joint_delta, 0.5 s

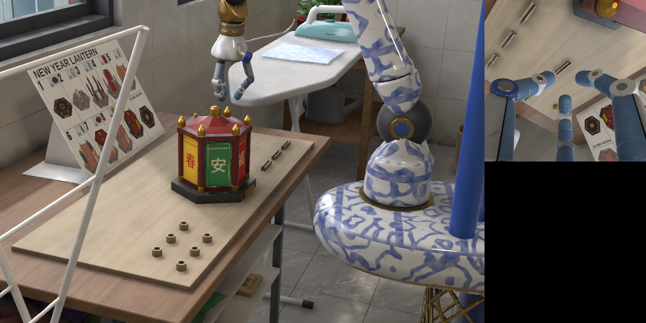R joints 9 20 -25 94 9 66 -41, 471 -219 196, 4 -3 -100, 99 10 4, 29, tips 0 -23 146, 20 11 146, -20 11 147. Torso joints 465. Base. Camera 187 1442 671, 14 -92 -36, -99 -16 3

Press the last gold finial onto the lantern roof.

R622664528337558473355499t500500499i500500500m500500499 B500500500
